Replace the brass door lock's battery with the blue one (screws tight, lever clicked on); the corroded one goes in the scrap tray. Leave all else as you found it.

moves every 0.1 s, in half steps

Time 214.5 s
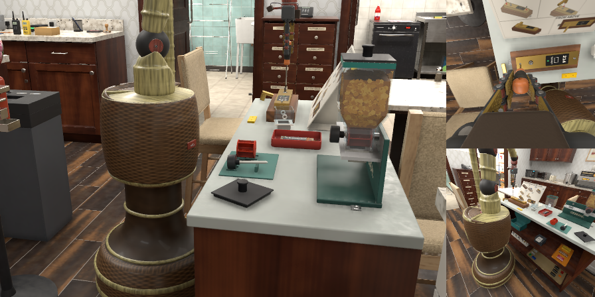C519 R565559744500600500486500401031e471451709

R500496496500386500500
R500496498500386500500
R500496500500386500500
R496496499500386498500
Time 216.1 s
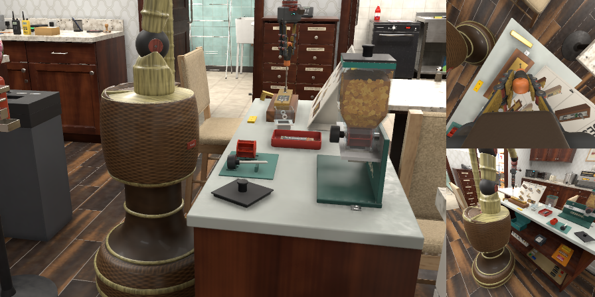C519 R565560744500600500592500539031e472451710

R496506499500616500500
R498506498500616500500
R495506495502616500500
R495506495502616500500
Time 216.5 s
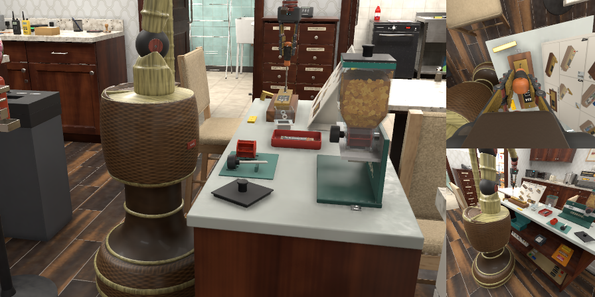C519 R565560744500600501589500455031e473452709

R496506499500616500500
R496506500498616500500
R496506499500616500500
R494506499500616498500
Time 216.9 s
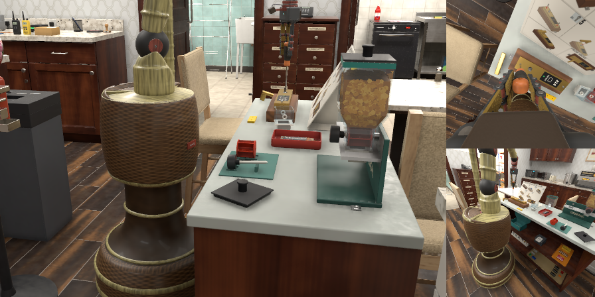C519 R565560744500600500524501403031e473452709

R494506499500616498500
R496506499500616500500
R496506499500616500500
R496506499500616500500
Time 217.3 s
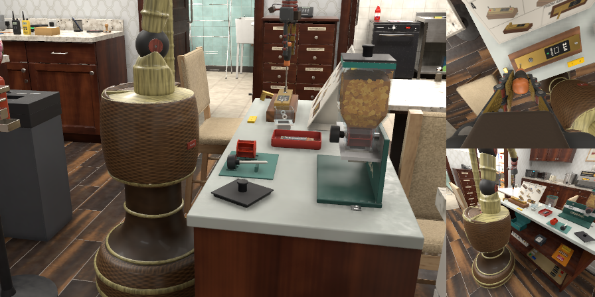C519 R565560744500600501441500419031e472451709

R496506499500616500500
R496506500498616500500
R496506500498616500500
R496506499500616500500
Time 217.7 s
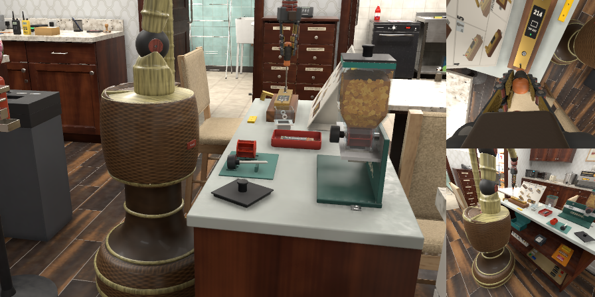C519 R565560745500600500400500492031e473452710

R498506498500616500500
R496506499500616500500
R496506499500608500500
R496506499500568500500
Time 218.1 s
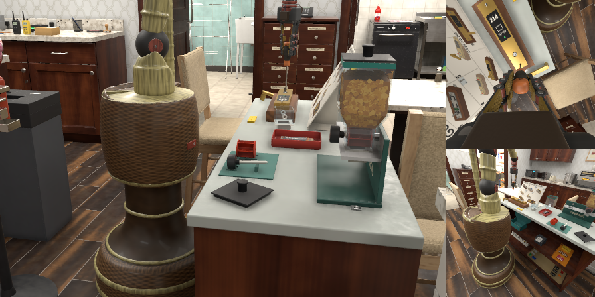C519 R565560745500600501425500566031e472451710

R496506499500526500500
hold
hold
R496496499
R496488500498494500500
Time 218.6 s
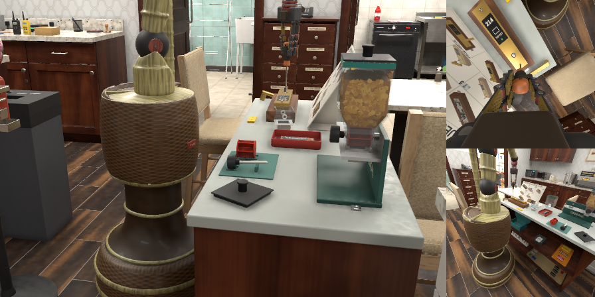C519 R565560745500600500428500569031e472451710

R496488500498452500500
R496490499500408500500
R494494499500390500500
R496494499500388500500
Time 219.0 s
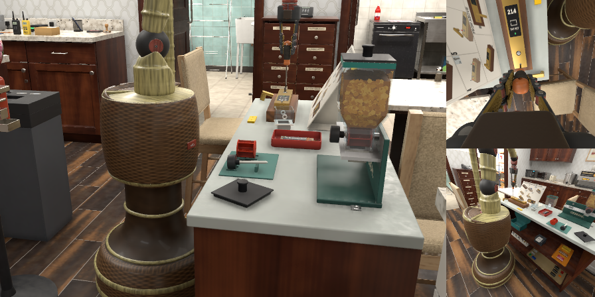C519 R565559745500600500402500519031e472451710

R496496499500388500500
R496496497500386500500
R496496497500386500500
R498496496500386500500
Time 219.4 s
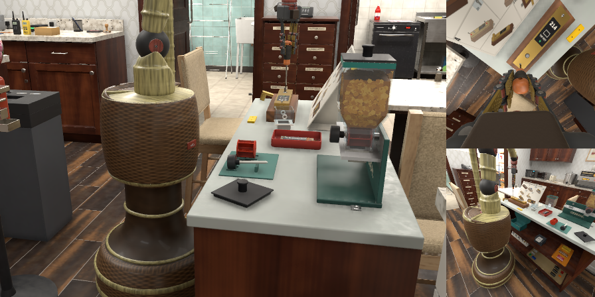C519 R564559744500600500422500438031e471451709

R498498496500386500500
R498496496500388500500
R498496498500388500500
R500496498500386500500
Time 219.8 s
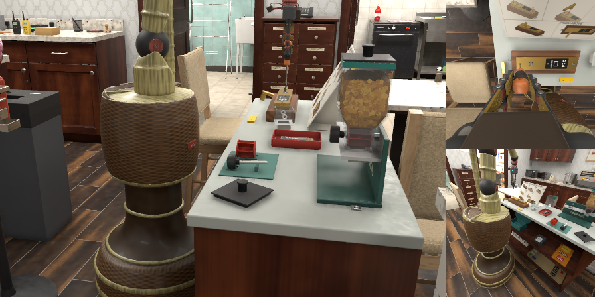C519 R565559744500600500496500400031e472451709

R496496497500386498500
R498496498500386498500
R500496498500386500500
R500496502498386500500
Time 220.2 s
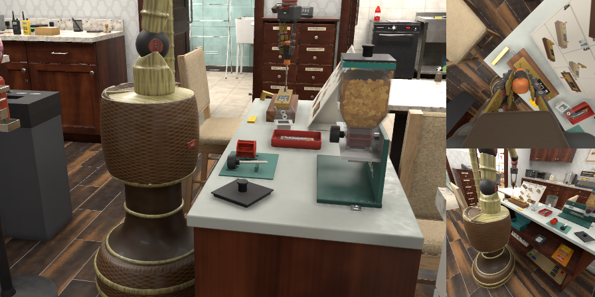C519 R565559744500600500574500433031e472451709

R498496500500386498500
R496494500500386498500
R498496498500386500500
R500496500500386500500
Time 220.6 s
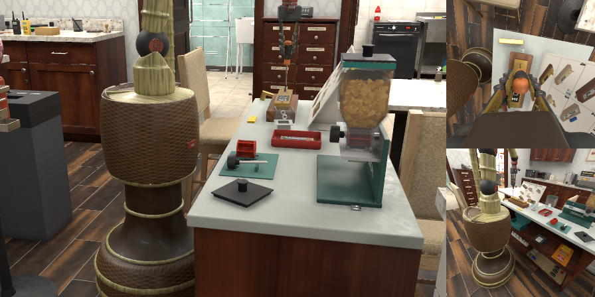C519 R565559744500600500599500513031e472451709

R500498502500388500500
R496496500500396498500
R494504501500434498500
R498512500500484500500
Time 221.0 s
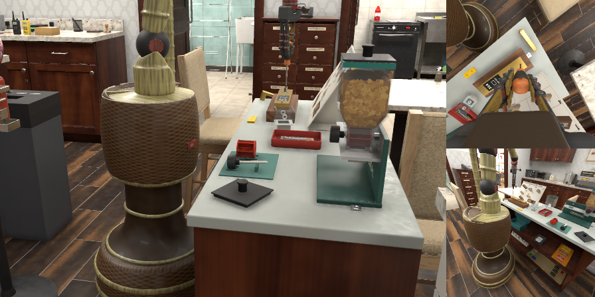C519 R565560744501600500567500574031e472451709

R498510498500544500500
R498506498500592500500
R498506496500612500500
R498506498500614500500
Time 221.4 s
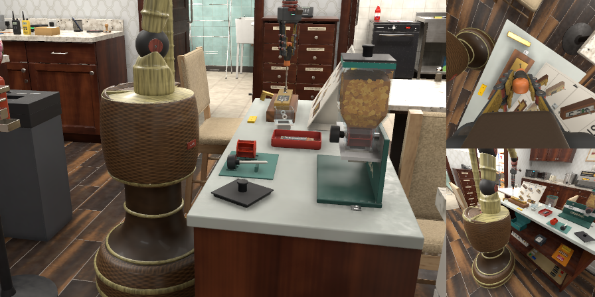C519 R565560744500600500596500529031e473452710

R498506496500616500500
R494506497500616498500
R494506497500616498500
R494506499500616498500
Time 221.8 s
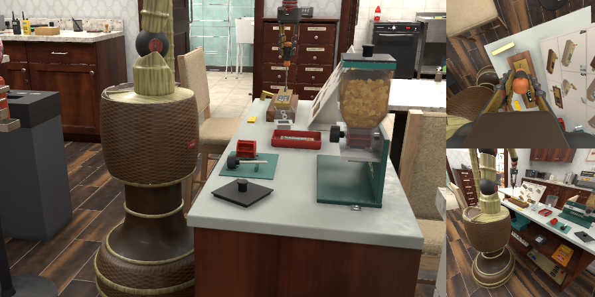C519 R565560744500600500584500446031e473451709

R496506499500616500500
R496506499500616500500
R496506499500616500500
R496508499500616500500
